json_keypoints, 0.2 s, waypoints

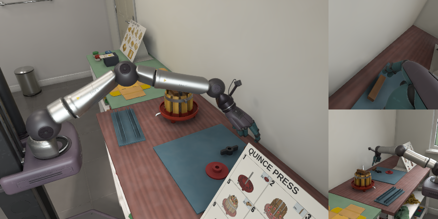R 803 -207 105, 29 8 -95, 28 -96 0, 96, tips 15 -9 124, 23 103 125, 6 103 125, -10 40 66, -21 39 60. Base. Camera 210 -824 736, 30 79 -53, 92 -39 -5
{"arm": {"points": [768.2, -217.1, 219.9, 786.7, -151.2, 105.5, 818.7, -262.7, 105.3], "thumb": [15.3, -8.7, 123.9], "index": [23.5, 102.6, 124.9], "middle": [6.5, 102.8, 125.3], "ring": [-9.9, 40.4, 66.1], "little": [-21.5, 38.7, 59.8]}, "base": [0.0, 0.0, 0.000]}

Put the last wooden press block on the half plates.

{"arm": {"points": [771.1, -253.0, 195.2, 804.4, -189.0, 83.1, 823.2, -303.3, 83.3], "thumb": [15.4, -8.8, 123.9], "index": [23.4, 102.5, 124.8], "middle": [6.4, 102.7, 125.3], "ring": [-10.0, 40.2, 65.4], "little": [-21.2, 39.3, 59.3]}, "base": [0.0, 0.2, 0.000]}
